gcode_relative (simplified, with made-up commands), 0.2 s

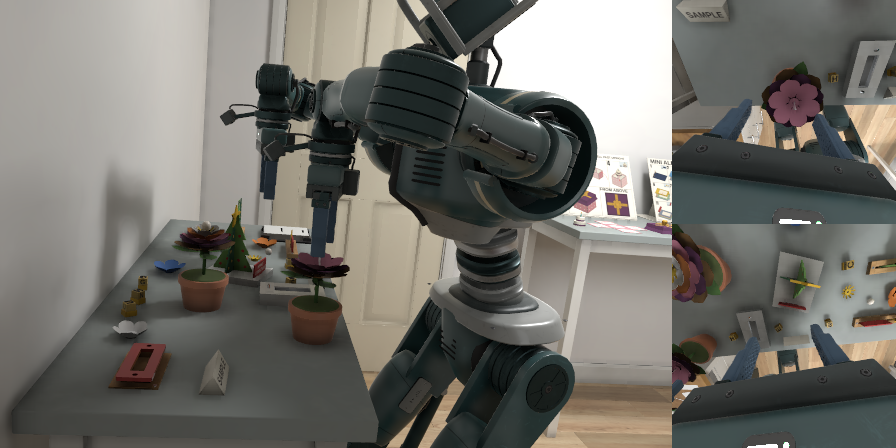R 333 -213 192, 0 0 -100, -9 -100 0, 72. L 301 81 162, -1 0 -100, -42 -91 0, 86. Base. Camera 564 918 367, -31 -93 -20, -95 30 9

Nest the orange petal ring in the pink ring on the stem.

T1 G91 G1 X-8.9 Y-40.9 Z-17.3 A0.1 B0.0 C-3.7 S68.1
T2 G91 G1 X6.6 Y36.9 Z12.7 A0.2 B-0.1 C4.5 S85.6
